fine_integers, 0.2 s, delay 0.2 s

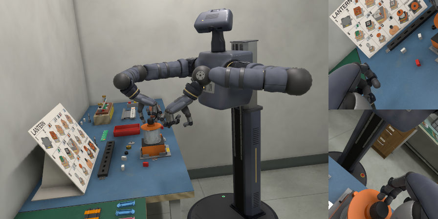R 462 32 165, -1 1 -100, -97 24 1, 39, tips 15 20 124, 24 74 125, 6 73 125, -10 40 66, -22 39 59. L 450 291 192, 0 0 -100, -91 42 0, 30, tips 16 -16 107, 16 -78 107, 6 -44 74, -10 -41 66, -21 -39 60. Base. Camera 904 1241 555, -38 -89 -26, -91 41 -9
46213,3208,16531,-19314,24748,189,3870,1498,1989,12436,2415,7388,12509,623,7331,12535,-956,4040,6591,-2152,3922,5934,44970,29078,19166,16942,-26422,9,2984,1598,-1610,10684,1598,-7818,10736,616,-4372,7387,-992,-4062,6562,-2102,-3893,5960,0,0,0

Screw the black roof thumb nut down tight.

46309,3109,16468,-20232,24010,-3,3875,1455,1959,12442,2414,7392,12507,622,7336,12531,-956,4040,6603,-2135,3924,5939,44931,29058,19121,16946,-26417,-1,2937,1567,-1531,10672,1575,-7836,10714,618,-4360,7321,-1005,-4082,6470,-2068,-3896,5979,-2,4,1
